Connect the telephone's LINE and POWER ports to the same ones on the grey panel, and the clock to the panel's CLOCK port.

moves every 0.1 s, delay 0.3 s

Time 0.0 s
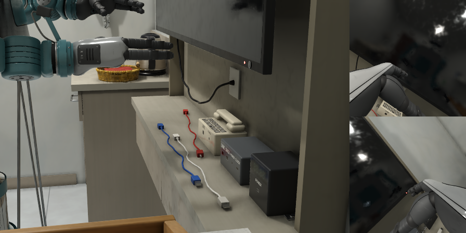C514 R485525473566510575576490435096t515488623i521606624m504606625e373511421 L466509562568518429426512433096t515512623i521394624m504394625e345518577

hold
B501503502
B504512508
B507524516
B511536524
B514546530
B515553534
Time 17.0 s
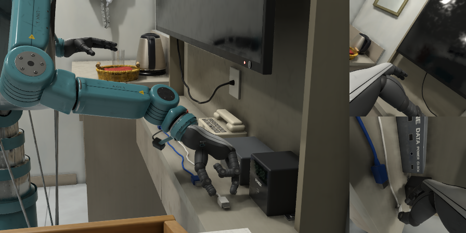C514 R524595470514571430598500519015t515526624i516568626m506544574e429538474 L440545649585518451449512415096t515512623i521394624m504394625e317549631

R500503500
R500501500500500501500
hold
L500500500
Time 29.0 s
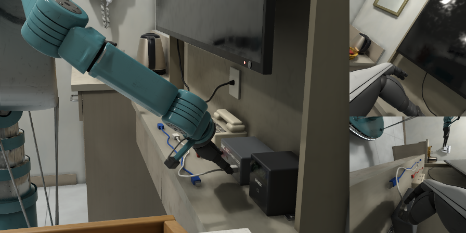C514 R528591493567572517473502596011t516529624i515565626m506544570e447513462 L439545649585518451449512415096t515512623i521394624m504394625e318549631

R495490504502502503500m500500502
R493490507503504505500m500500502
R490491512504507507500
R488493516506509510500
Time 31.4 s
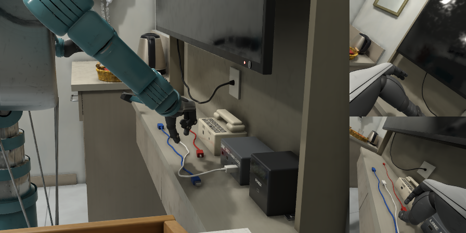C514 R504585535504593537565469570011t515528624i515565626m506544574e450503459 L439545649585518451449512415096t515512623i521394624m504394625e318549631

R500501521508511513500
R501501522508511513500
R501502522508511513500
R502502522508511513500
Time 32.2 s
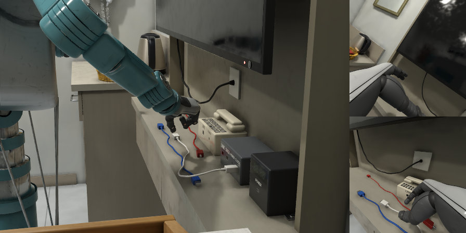C514 R504586555486579559592487538011t515528624i515565626m506544574e455513465 L439545649585518451449512415096t515512623i521394624m504394625e318549631

R501501510504505506500
R501501505502503503500
R500500502
hold
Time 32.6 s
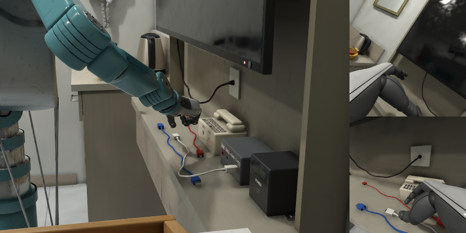C514 R504586563483572568597498526011t515528624i515565626m506544574e456519468 L439545649585518451449512415096t515512623i521394624m504394625e318549631

R500500500
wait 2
R499503504t500498500i500502500
R498507509t500497500i500503500
R497512515500499501500
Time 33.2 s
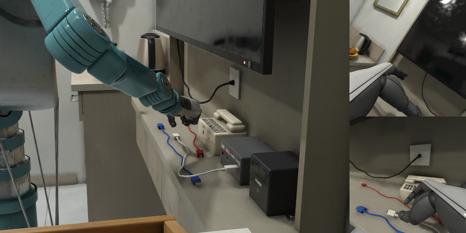C514 R504586564483571568597500524011t515528624i515565626m506544574e455521469 L439545649585518451449512415096t515512623i521394624m504394625e318549631

R497516519
R497517518
R497517514500499500500
R498515508
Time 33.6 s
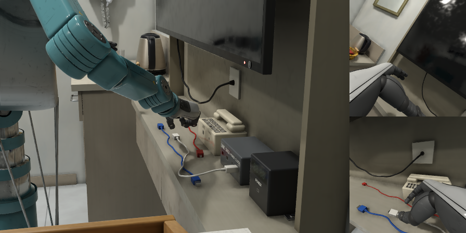C514 R503589567482571568597500525015t515526624i516567626m506544574e455525472 L439545649585518451449512415096t515512623i521394624m504394625e318549631

R499512504
R499508502
R500506501
hold
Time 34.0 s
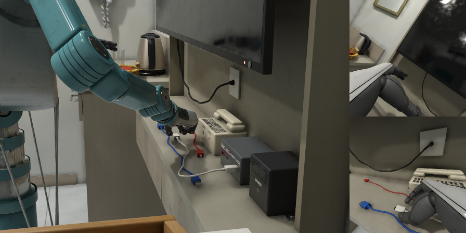C514 R502596573481571568597501526015t515525624i516568626m506544574e455532477 L439545649585518451449512415096t515512623i521394624m504394625e318549631

hold
hold
R498501499500501500500t500505500i500494500
R497500498500503500500
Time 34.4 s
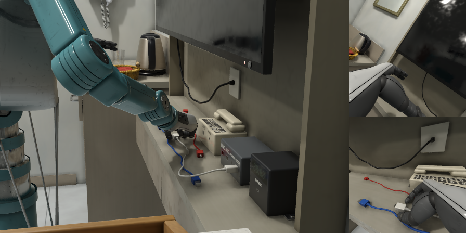C514 R502598574481571568597500526015t516525624i516568626m506544574e455534478 L439545649585518451449512415096t515512623i521394624m504394625e318549631

hold
Rt499504500i500493499
R500500500t499504500i500494500
Ri500494500
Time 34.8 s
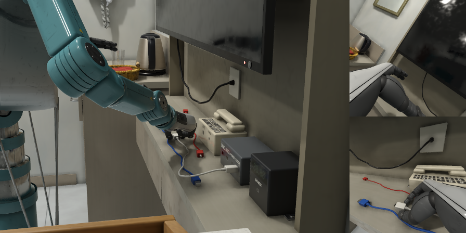C514 R502598574483571569597500524010t516529624i516564626m506544574e453535478 L439545649585518451449512415096t515512623i521394624m504394625e318549631

R499500501t500503499i501496499
Rt501510497i502490496m500500497
R500497500t501512496i502488495
R501493500t501508498i501493497m500500497
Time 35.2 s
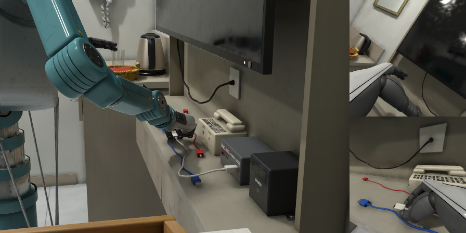C514 R501598574483571569597500523006t515531625i515560626m506544574e452535478 L439545649585518451449512415096t515512623i521394624m504394625e318549631

R503484499500502500500m500500497
R504476497501503500500m500500497
R507469492501505500500m500500497e499486488
R509466487500508500500e497484486
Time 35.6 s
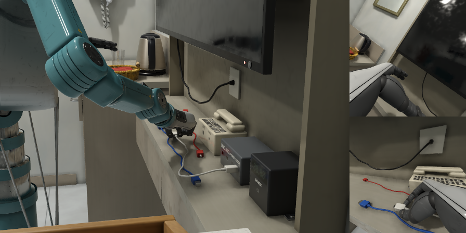C514 R502596574483571569597501523005t516531624i516559625m506544571e452534478 L439545649585518451449512415096t515512623i521394624m504394625e318549631

R510469479500511500500m500500497e489486484
R509476471500513500500m500500497
R509486462500516500500t501510497i502491497m500500497
R509493456500518500500t501512496i502489496m500500497
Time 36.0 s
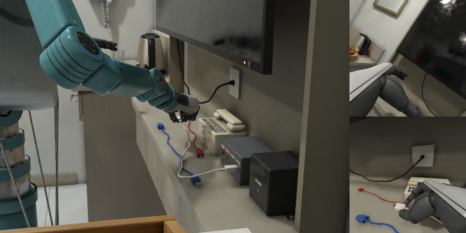C514 R505583569490570570599500513005t516531624i516559625m506544568e451529473 L439545649585518451449512415096t515512623i521394624m504394625e317549631

R509497452500519500500t501514496i502487496m500500497
R509498450500519500500t501515495i502485494m500501498
R509499450500519500500t501516495i502483494
R508499451500520500500
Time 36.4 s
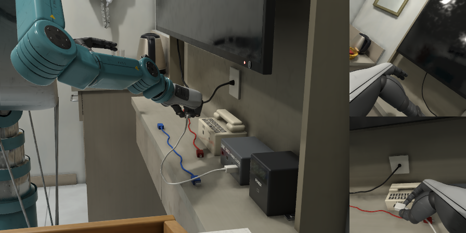C514 R510577553507570571599501490004t516532624i516559625m507544565e440526466 L439545649585518451449512415096t515512623i521394624m504394625e317549631

R508499451500520500500i503484494e469504502
R509499451499520500500e474504503
R509499451499520500500e478505505
R509498452500519499500
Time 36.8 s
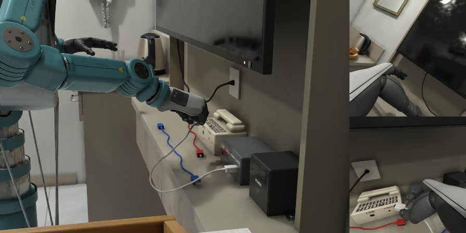C514 R514576531526570566592501462005t516532624i516558625m507545563e424527464 L439545649585518451449512415096t515512623i521394624m504394625e317549631

R509498452500519499500t502514496i501487495
R509499452500520500500t502512496i501488495
R510499452499520500500t502510497i501490496e494508507
R510498452499519500500t501508497i500492497m500500499
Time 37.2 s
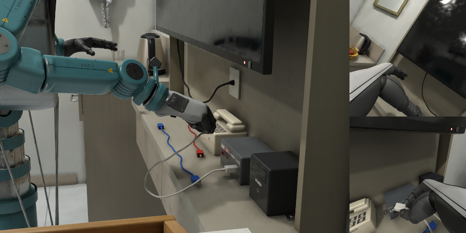C514 R518575510544570556578501438005t515532624i517558625m507545563e415528466 L439545649585518451449512415096t515512623i521394624m504394625e317549631

R510498452500519500500t501508498i500493498
R509499453500520500500t501507498i501494498
R509500455500519500500t501508498i501493498e507510507
R509501459499517500500t501510498i502490497e510508505
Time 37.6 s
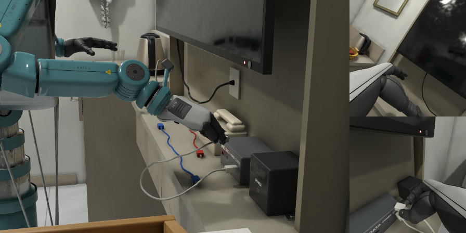C514 R523575488558570541557500418005t516531624i516559625m507545563e411531469 L439545649585518451449512415096t515512623i521394624m504394625e317549631

R508505467499514500500t500508498i501492498e510509506
R506511476500511500500e509511509
R504516485500508500500t500506498i501493498e507512510
R502520493499505500500e506512511
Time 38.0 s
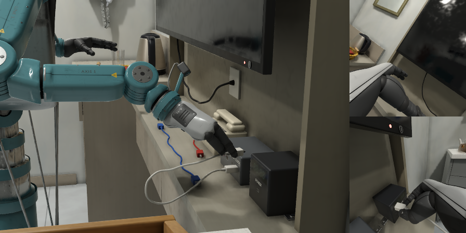C514 R527575469567570525534500406005t516532624i516559625m507545562e414535472 L439545649585518451449512415096t515512623i521394624m504394625e317549631

R502522497499503500500
R502522497500503500500
R502520498500503500500
R501517498
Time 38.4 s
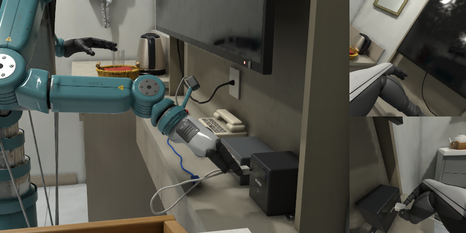C514 R529582463569571517524500403005t516532624i516559625m507545562e417540475 L439545649585518451449512415096t515512623i521394624m504394625e317549631

R501512499500502500500
R500507500
R500504500
hold
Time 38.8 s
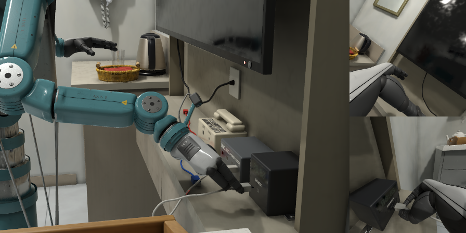C514 R530590462569571515521500402006t516532624i516559625m507545562e419544480 L439545649585518451449512415096t515512623i521394624m504394625e317549631

R500500500
hold
hold
hold
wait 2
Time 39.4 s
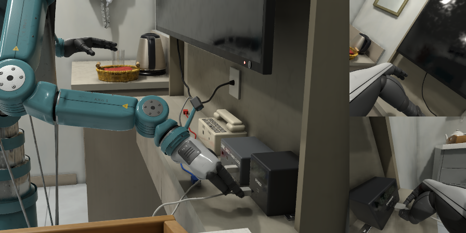C514 R530592462569571514520500402006t516532624i516559625m507545562e420546482 L439545649585518451449512415096t515512623i521394624m504394625e317549631

R501500500501500499500
R503500499t500508498i501491497
R504500500501500499500
R505499500501500500500
R504500501
R504500501
hold
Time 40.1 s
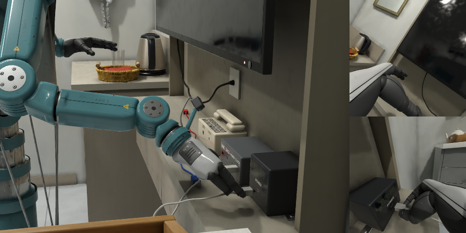C514 R531591462570569515520501402005t516532624i516559625m507545562e420546482 L439545649585518451449512415096t515512623i521394624m504394625e317549631

R502499500
R502500500
R503500500
R503500501t502510498i502490497m500500501
